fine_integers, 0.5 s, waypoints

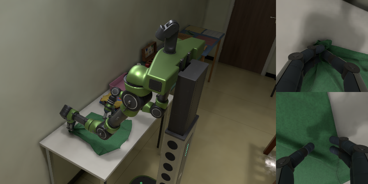R 480 -111 43, 0 0 -100, -19 -98 0, 30, tips 0 -25 146, 12 23 147, -12 23 147. L 652 117 28, 9 0 -100, 24 -97 2, 0, tips 0 7 146, 12 -3 147, -12 -4 147. Base. Camera -393 1144 1328, 38 -74 -55, -86 -50 8
47977,-11107,4330,-31249,3045,39,3040,0,-2457,14573,1152,2313,14661,-1151,2274,14671,65221,11712,2826,31015,3863,1404,0,0,707,14556,1151,-341,14734,-1152,-378,14670,0,0,0

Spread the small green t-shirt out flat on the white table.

47965,-11105,4323,-31309,2931,-36,3155,0,-2397,14540,1152,2312,14634,-1152,2327,14756,65229,11711,2824,30993,3980,1419,3609,0,2693,14542,1151,-2575,14659,-1151,-2581,14641,-23,3,0
